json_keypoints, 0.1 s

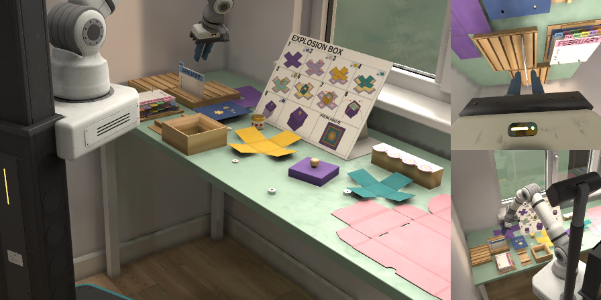R 675 12 145, 17 40 -90, -90 43 2, 20. Base. Camera -1118 -1030 713, 81 43 -40, 47 -88 3
{"arm": {"points": [653.8, -35.4, 253.5, 692.6, 3.5, 145.0, 656.5, 20.7, 145.7]}, "base": [0.0, 0.0, 0.000]}

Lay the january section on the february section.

{"arm": {"points": [654.5, -35.6, 222.6, 693.7, 2.6, 114.0, 657.4, 19.5, 114.2]}, "base": [-0.1, 0.0, 0.000]}
